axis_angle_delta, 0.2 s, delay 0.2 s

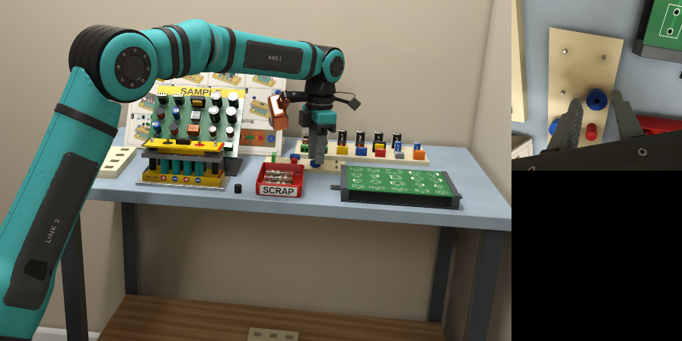R 705 -542 887, 0 0 -100, -93 -36 0, 36. Camera -696 -525 1312, 94 9 -32, 10 -99 3

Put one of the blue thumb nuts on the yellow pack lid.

position: 0.0 0.0 -1.2
